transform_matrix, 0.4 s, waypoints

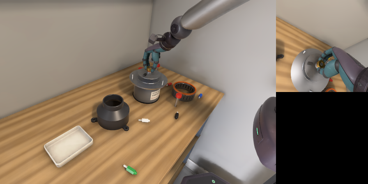R 602 -32 163, 0 1 -100, 94 -35 0, 20, tips 14 29 124, 24 64 125, 5 64 125, -10 42 56, -22 42 51. Base. Camera 307 546 483, 42 -70 -58, -82 -56 8
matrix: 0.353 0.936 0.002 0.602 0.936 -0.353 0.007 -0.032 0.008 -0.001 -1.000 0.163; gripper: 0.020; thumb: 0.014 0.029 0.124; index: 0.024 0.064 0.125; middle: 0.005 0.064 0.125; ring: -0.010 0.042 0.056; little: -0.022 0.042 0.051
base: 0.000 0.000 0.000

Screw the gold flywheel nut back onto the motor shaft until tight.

matrix: 0.908 0.418 0.002 0.604 0.418 -0.908 0.002 -0.031 0.002 -0.001 -1.000 0.165; gripper: 0.005; thumb: 0.019 0.057 0.113; index: 0.022 0.051 0.121; middle: 0.006 0.050 0.119; ring: -0.010 0.044 0.056
base: 0.000 0.001 0.000
